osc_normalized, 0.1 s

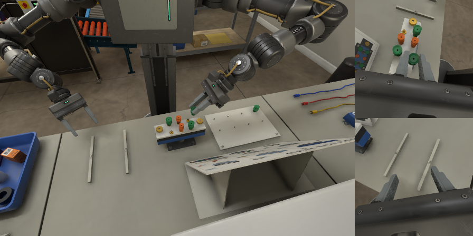R 470 -250 914, 53 55 -65, 71 -71 -1, 72. L 438 166 974, 19 -70 -68, -97 -26 0, 21. Camera 867 92 1429, -64 2 -76, 2 100 0

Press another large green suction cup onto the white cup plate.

[0.000, 0.000, 0.000, 0.000, 0.000, 0.000, -0.31, 0.006, -0.016, -0.031, 0.001, 0.001, -0.005, 0.99]
